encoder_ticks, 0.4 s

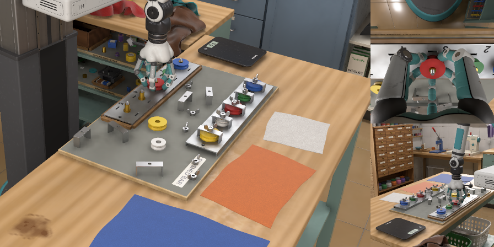R joints -7 33 136 0 11 -36, 398 42 46, 0 0 -100, 72 69 0, 50, tips 0 -31 146, 31 -10 145, 20 27 146, -20 27 146, -31 -10 146. Torso joints 806. Camera 1429 -1388 997, -45 72 -53, 82 57 7
1969,2422,3598,2044,2171,1634,50,0,-31,146,31,-10,145,20,27,146,-20,27,146,-31,-10,146,806

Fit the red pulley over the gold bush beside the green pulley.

1969,2423,3597,2044,2172,1634,56,0,-36,147,35,-11,146,23,31,146,-23,30,147,-35,-12,146,806
